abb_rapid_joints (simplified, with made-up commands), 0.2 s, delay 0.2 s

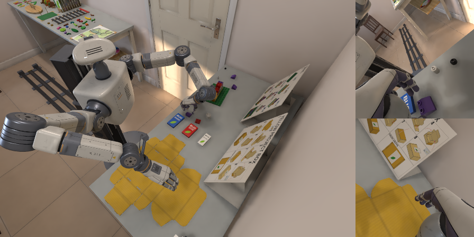R joints 0 137 -12 124 102 -24 38, 463 -377 130, 0 0 -100, 100 0 0, 96, tips 15 -12 123, 21 106 124, 4 106 125, -13 107 122, -28 104 102. L joints 97 21 -101 80 124 -110 -145, 481 107 47, -5 -11 -99, 92 -39 0, 46, tips 16 -16 124, 23 -78 125, 6 -77 126, -10 -40 66, -21 -39 59. Torso joints 500. Base. Camera 614 -660 930, -16 61 -78, 97 24 -2
T_ROB_R: MoveAbsJ [0.1,136.9,-12.5,124.3,102.2,-24.3,37.8], v10, fine, tool0;
T_ROB_R: g_MoveTo 96.0;
T_ROB_R: Set_thumb [15.0,-12.0,123.1];
T_ROB_R: Set_index [21.1,105.6,124.2];
T_ROB_R: Set_middle [4.0,106.3,125.3];
T_ROB_R: Set_ring [-12.5,106.7,121.6];
T_ROB_R: Set_little [-28.1,104.4,102.2];
T_ROB_L: MoveAbsJ [97.2,21.2,-100.8,79.6,124.4,-110.5,-144.7], v10, fine, tool0;
T_ROB_L: g_MoveTo 46.1;
T_ROB_L: Set_thumb [15.5,-16.2,123.9];
T_ROB_L: Set_index [23.4,-77.6,125.1];
T_ROB_L: Set_middle [6.4,-77.0,125.5];
T_ROB_L: Set_ring [-10.0,-40.3,66.0];
T_ROB_L: Set_little [-21.4,-38.8,59.4];
Set_torso [499.9];
Set_base [0.0,0.0,0.0];

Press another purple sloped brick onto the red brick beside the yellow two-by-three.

T_ROB_L: MoveAbsJ [96.5,21.1,-100.7,79.9,123.8,-110.3,-145.4], v20, fine, tool0;
T_ROB_L: g_MoveTo 45.9;
T_ROB_L: Set_thumb [15.5,-15.9,123.9];
T_ROB_L: Set_index [23.4,-78.4,125.1];
T_ROB_L: Set_middle [6.4,-77.4,125.0];
T_ROB_L: Set_ring [-10.0,-40.3,66.2];
T_ROB_L: Set_little [-21.1,-38.9,58.8];
